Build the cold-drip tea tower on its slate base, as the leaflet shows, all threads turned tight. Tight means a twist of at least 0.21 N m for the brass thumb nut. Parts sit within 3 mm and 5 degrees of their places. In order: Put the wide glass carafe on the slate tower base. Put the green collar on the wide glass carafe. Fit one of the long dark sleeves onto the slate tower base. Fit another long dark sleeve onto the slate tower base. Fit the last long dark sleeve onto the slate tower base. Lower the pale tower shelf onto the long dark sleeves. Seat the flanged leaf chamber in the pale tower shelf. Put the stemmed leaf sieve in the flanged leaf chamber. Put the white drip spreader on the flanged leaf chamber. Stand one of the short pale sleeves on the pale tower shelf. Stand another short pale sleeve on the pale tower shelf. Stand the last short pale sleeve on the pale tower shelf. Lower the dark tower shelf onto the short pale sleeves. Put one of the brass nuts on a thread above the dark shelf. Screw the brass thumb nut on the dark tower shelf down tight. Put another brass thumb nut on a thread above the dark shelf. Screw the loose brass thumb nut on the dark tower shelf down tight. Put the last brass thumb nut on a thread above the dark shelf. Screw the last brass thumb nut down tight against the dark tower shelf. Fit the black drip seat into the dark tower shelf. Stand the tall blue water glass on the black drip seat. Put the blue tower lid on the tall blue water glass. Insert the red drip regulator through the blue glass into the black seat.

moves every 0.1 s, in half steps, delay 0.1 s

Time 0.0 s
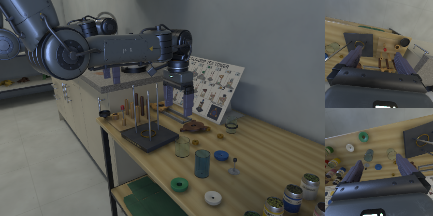C522 R511582438500600500445500584094e449522372 L445575508500600500446500584094e369528459

hold
L496490497504500494500
L493474495510500484500
L489462492515500477500
L488456490518500473500
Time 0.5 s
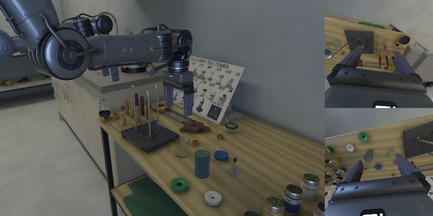C522 R511582438500600500446500584094e449522372 L444571507508600505446500584094e366528456

L489456492517500472500
L489458492516500474500
L493470495512500483500
L497486499
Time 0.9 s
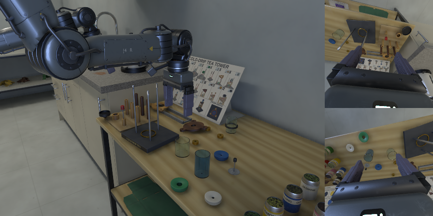C522 R511582438500600500446500584094e449522372 L441562505528594518446500584094e351528447

hold
L500500500
hold
L500500500499500498500
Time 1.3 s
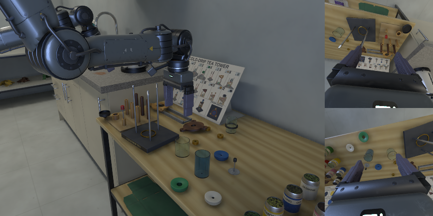C522 R511582438500600500446500584094e449522372 L441561505528594519446500584094e351528447

L506496499
L515488495501502497500
L525480492503502496500
L534472488505502496500
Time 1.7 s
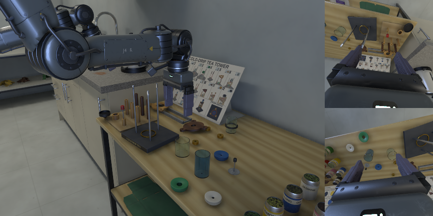C522 R511582438500600500446500584094e449522372 L444559504530593519446500584094e352528447

L541464484504504494500
L546456480504504494500
L552450475505504491500
L552446470506506490500e520500537
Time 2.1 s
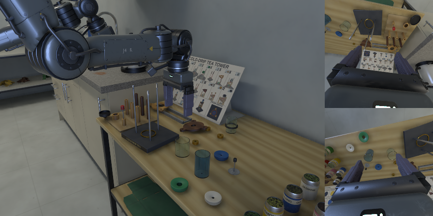C522 R511582438500600500446500584094e449522372 L455549500536591522449500586094e355528456

L553444463506506490500e524498540
L551440458508506489500e525494548
L546440453509506491500
L539442448509506491500
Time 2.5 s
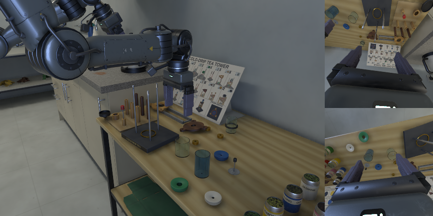C522 R511582438500600500446500584094e449522372 L466536491543587526453498588094e360527468

L533446444509506491500
L524454444510506493500e529480559
L513460445513504494500e528476562
L502468448514502493500
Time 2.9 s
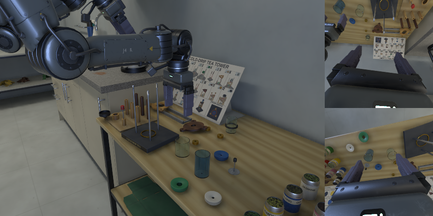C522 R511582438500600500446500584094e449522372 L471527480548582530455493589094e365524479

L489476454514502493500
L482484462514500493500
L480486468514500489500
L481486474515502484500
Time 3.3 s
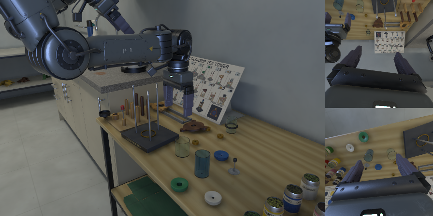C522 R511582438500600500446500584094e449522372 L468521469554573541455485588094e372513500

L481486480518510482500e520446564
L493484486533532491500e522442558
L513482494557560508500e531436554
L529482506584580526500
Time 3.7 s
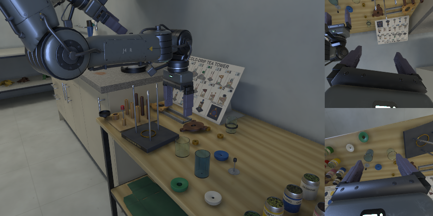C522 R511582438500600500446500584094e449522372 L466518466567560544469469590094e376503511

L535486517601588538500
L532490525606584544500
L526492530604576545500
L522496532601572547500
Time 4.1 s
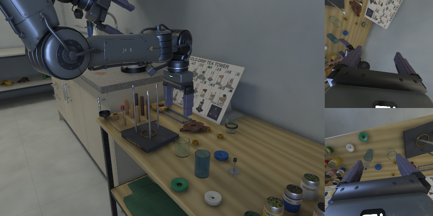C522 R511582438500600500445500584094e449522372 L473515471578550538534415541094e384487520

L518504532590568548500
L507518519560556546500e526432521
L493532503522536541500e511452513
L471550490491516536500e515440513
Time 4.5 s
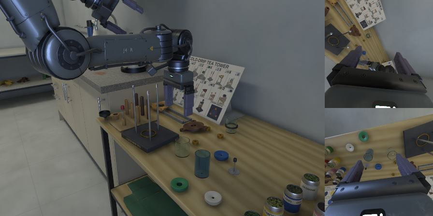C522 R511582438500600500445500584094e449522372 L474519475575560529566432469094e392468526

L460548495476500534500e520424513
L448546503473490535500e516424510
L441542511475484536500e513426505
L436534520480480536500e509430505
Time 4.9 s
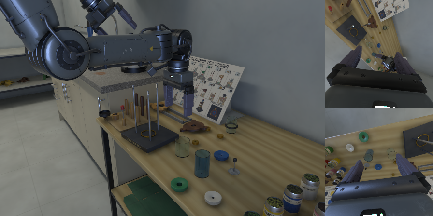C522 R511582438500600500446500584094e449522372 L463529476555581519583447483094e396452528

L434526530483478535500e503432505
Re500500500 L432520533487474533500e500434500
L432512535489472532500e499438498
L437504535492470530500e500440496
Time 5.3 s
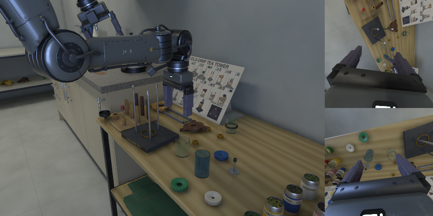C522 R511582438500600500445500584094e449522372 L449533483530594518595469505094e395437529

L437502535495470527500e497450495
L441496533496472524500e495452494
L446492531497472521500e491458495
L453490527498474519500e493464495
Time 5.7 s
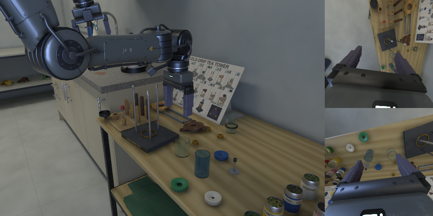C522 R511582438500600500445500584094e449522372 L436533490508598519595487528094e394427528

L458490523500478518500e494468496
L465490519501480515500e497472495
L471490514499482512500e494480496
L478492510500486509500e495482498
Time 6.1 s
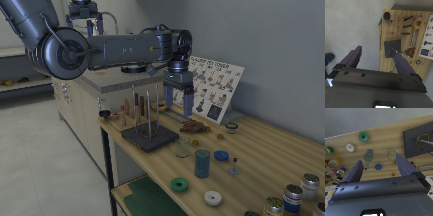C522 R511582438500600500446500584094e449522372 L427530494494598519590497543094e392421527

L484494508501492506500e498488496
L491498504500496504500e499492498
hold
hold
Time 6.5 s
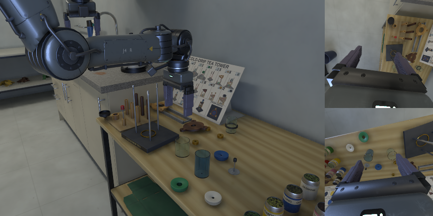C522 R511582438500600500446500584094e449522372 L425530496490598518588500547094e392419527

hold
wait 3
R496484482
R492466461
R488452444
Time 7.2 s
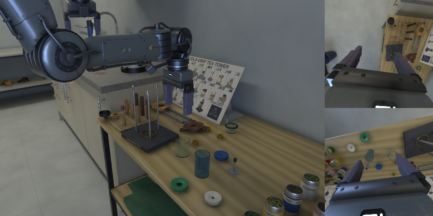C522 R510578434500600500446500584094e447524369 L425530496490598518589501546094e392419526

R486442435e465514468
R489446441 L500498500
R492460455
R493480477
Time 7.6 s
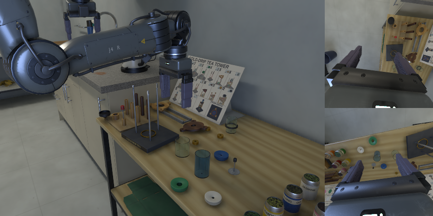C522 R508567422500600500446500584094e440526363 L425530495490598518589501546094e392419526

R498494492
R500500500
hold
hold
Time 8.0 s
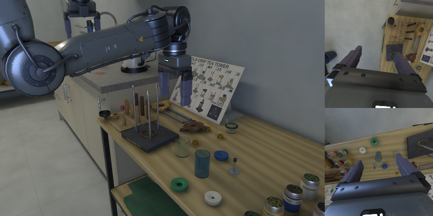C522 R507566421500600500446500584094e439526363 L425530495490598518589500546094e392419526

R502498504499498498500
R506492508500496496500
R515486517503490492500
R522478527503486488500
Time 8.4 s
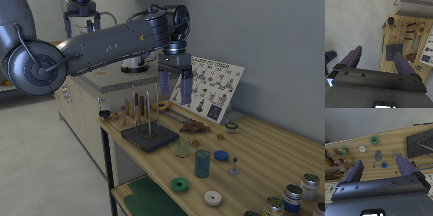C522 R509565423503600501442501582094e441526363 L425530495490598518589500546094e392419526

R526468536502480481500
R528460544502474477500
R532454551501470475500
R531448560501466470500
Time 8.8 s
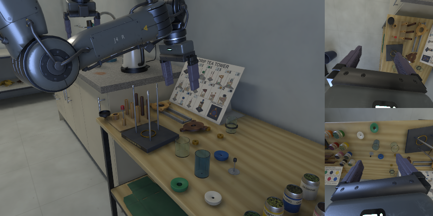C522 R515556432519598504429511569094e449524363 L425530495490598518589500546094e392419526

R529444564501460466500
R523442566500456464500
R516440570498452463500
R510442571495448462500
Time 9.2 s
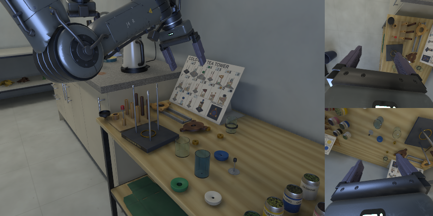C522 R520544447542590514416533543094e461520361 L425530495490598518589500546094e392419526

R502450568492446461500
R494460561489444463500
R489472550484442463500
R483488537480440463500
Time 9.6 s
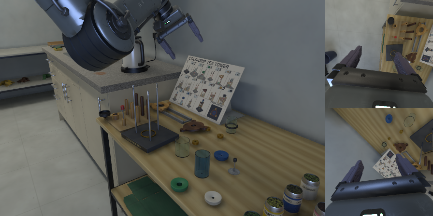C522 R520535459556578526418556508094e473514360 L425530496490598518589500546094e392419526

R482504522474440466500
R484520503470442470500e564444476
R487528491470444475500e563436474
R482518491475446481500e560428477
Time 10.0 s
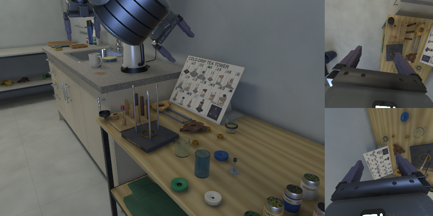C522 R516538462561569539446572457094e491498353 L425530496490598518589500546094e392419526

R469498500488454493500e556422488
R460484504497462504500e553418494
R454482496500470509500e547418495
R456488479495476513500e539416494
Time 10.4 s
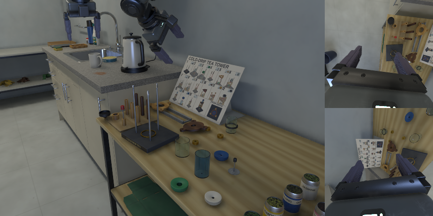C522 R508536462548571552463570439094e503480351 L425530495490598518589500546094e392419526

R463496460489480519500e534414492
R472502442485486519500e528414489
R479506426480492519500e522416485
R486506411476498518500e516418483
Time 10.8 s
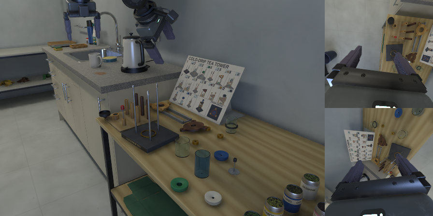C522 R501536449532581548462558428094e509461348 L425529495490598518589500546094e392419526

R494506401473504518500e510420484
R498504394472510516500e506426481
R500500391472514516500e504432476
R503496392471518514500e499436480
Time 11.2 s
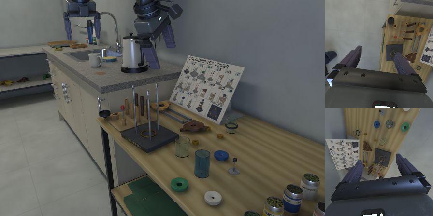C522 R501537426524593528452537421094e511445342 L425530496490598518589500546094e392419526

R504492394472520511500e497442479
R504488398474522510500e495446476
R500488400476522510500e492452479
R499484411478522509500e492456479
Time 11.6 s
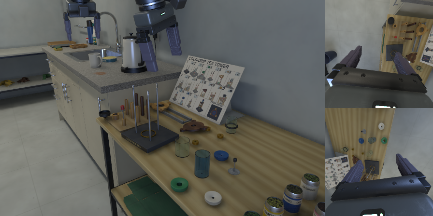C522 R501535402519598506437517424094e510433337 L425530495490598518589500546094e392419526

R497482421478522506500e493464486
R495484431482520504500e493468486
R496486442486518503500e493472486
R496486451488514503500e492478493
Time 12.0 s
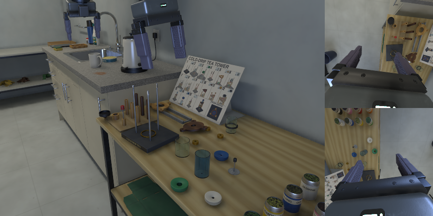C522 R501531386515598490425505434094e508426333 L425530495490598518589500546094e392419526

R497488461490512503500e495484489
R499492474492508502500e497490495
R497496484e498494496
R497498495498502501500
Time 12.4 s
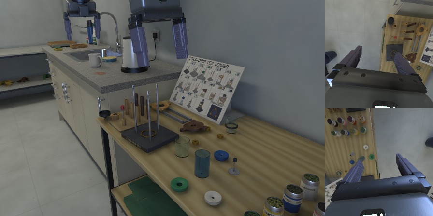C522 R500530380513598484421500438094e507424331 L425530495490598518589500546094e392419526

hold
hold
R501500502
B504503500
B512510500
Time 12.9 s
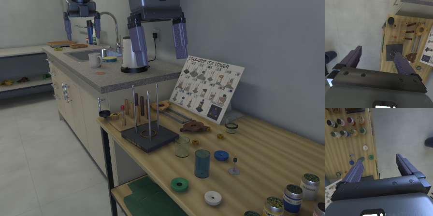C522 R500530380513598483421500439094e508424332 L425530495490598518589501546094e392419527

B523517500
B532524500
B540530500
B545535500
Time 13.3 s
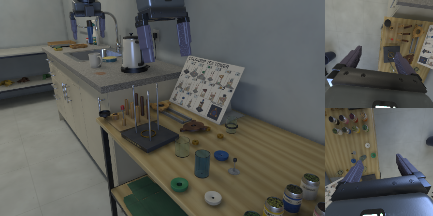C522 R505529392513598483421500439094e513424347 L430530508490598518589500546094e398419542

B548538499
B549538499
B548536500
B545534500
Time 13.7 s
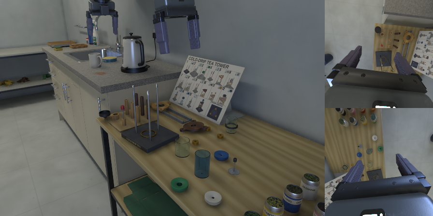C522 R514530418513598484421500439094e522424373 L439530534490598518589500546094e407419568

B539529500
B531524500
B522517500
B512509500
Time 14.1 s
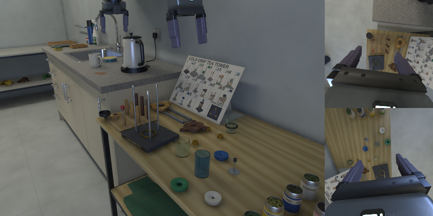C522 R520529436513598484421500439094e527424387 L446529552490598518589500546094e412419583

hold
hold
hold
hold
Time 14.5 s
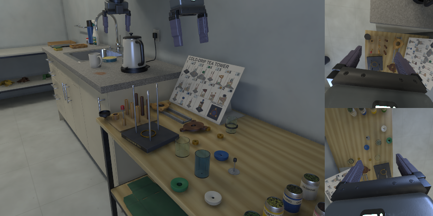C522 R521530439512598483421500439094e529424391 L447530555490598518589501546094e413419586

hold
R500502500 L500502500
R500510500e500510500 L500510500e500510500
R500520500e500520500 L500520500e500520500
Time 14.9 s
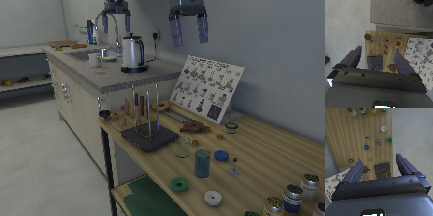C522 R522531439513598484421500439094e529424391 L447530555490598518589500546094e414420586

R499530498e500530500 L500530500e500530500
R500538500e500538500 L500538500e500538500
R500548500e501546502 L500548500e502546499
R500552500e502548504 L500552500e503550501
